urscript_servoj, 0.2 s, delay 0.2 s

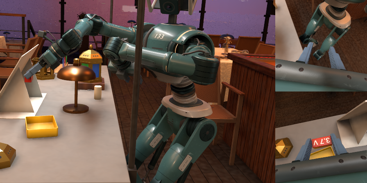R joints 104 -6 -107 61 -117 76 89, 651 37 215, 72 -20 -66, -27 -96 0, 51. L joints 86 65 -80 113 -39 96 -86, 289 189 213, -60 -49 -64, -64 77 1, 44. Torso joints 346. Base. Camera 816 1340 485, -42 -88 -24, -91 41 6
servoj([1.8219, -0.1056, -1.8737, 1.0582, -2.0492, 1.3186, 1.5485]) # right
rq_move(137) # right
servoj([1.4945, 1.1282, -1.3970, 1.9781, -0.6750, 1.6702, -1.4995]) # left
rq_move(154) # left
set_torso([0.346])
set_base([0.000, 0.000, 0.0000])

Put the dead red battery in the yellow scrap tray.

servoj([1.8251, -0.1070, -1.8734, 1.0623, -2.0496, 1.3230, 1.5518]) # right
rq_move(160) # right
servoj([1.4939, 1.1351, -1.3960, 1.9836, -0.6745, 1.6697, -1.5020]) # left
set_base([-0.009, 0.010, 0.0016])
